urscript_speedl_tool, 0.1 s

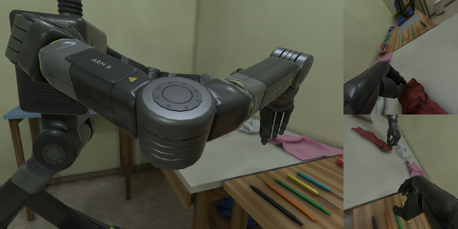R 273 197 520, 0 100 0, 42 0 91, 37, tips 15 21 124, 21 73 125, 4 73 125, -12 73 122, -28 75 109. L 251 272 891, 9 99 -11, -61 14 78, 0, tips 14 -40 124, 22 -49 125, 5 -44 123, -12 -47 122, -28 -49 110. Base. Camera 1139, 1 26 96, 100 -4 0

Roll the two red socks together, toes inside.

speedl(in_tool([0.000, 0.000, 0.000, 0.00, 0.00, 0.00]), a=5) # right
rq_move(156) # right
set_thumb([0.000, 0.000, 0.000]) # right
set_index([0.000, 0.000, 0.000]) # right
set_middle([0.000, 0.000, 0.000]) # right
set_ring([0.000, 0.000, 0.000]) # right
set_little([0.000, 0.000, 0.000]) # right
speedl(in_tool([0.008, 0.034, -0.072, 0.47, 0.05, -0.10]), a=5) # left
rq_move(255) # left
set_thumb([0.000, 0.000, 0.000]) # left
set_index([0.000, 0.000, 0.000]) # left
set_middle([0.000, 0.000, 0.000]) # left
set_ring([0.000, 0.000, 0.000]) # left
set_little([0.000, 0.000, 0.000]) # left
set_base([0.000, 0.000, 0.00])
